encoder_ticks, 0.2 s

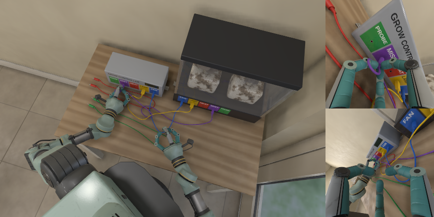R joints 27 18 -74 97 7 -4 -154, 394 179 91, 34 94 -8, -3 -8 -100, 28, tips 0 -22 133, 19 11 132, -19 11 133. L joints -25 34 -4 108 -42 -50 -73, 402 492 39, 84 50 -21, 18 11 98, 6, tips 0 12 133, 9 -7 135, -9 -4 133. Torso joints 434. Base. Camera 161 -9 1101, 28 24 -93, 72 -69 4
2357,2250,1204,3156,2130,2001,294,28,0,-22,133,19,11,132,-19,11,133,1764,2435,2007,3277,1570,1481,1214,6,0,12,133,9,-7,135,-9,-4,133,434,0,0,2048

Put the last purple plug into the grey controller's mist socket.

2357,2250,1204,3156,2130,2001,294,28,0,-22,132,19,11,133,-19,11,133,1772,2439,2007,3270,1576,1484,1211,5,0,-4,121,-13,7,113,12,7,114,434,0,0,2048
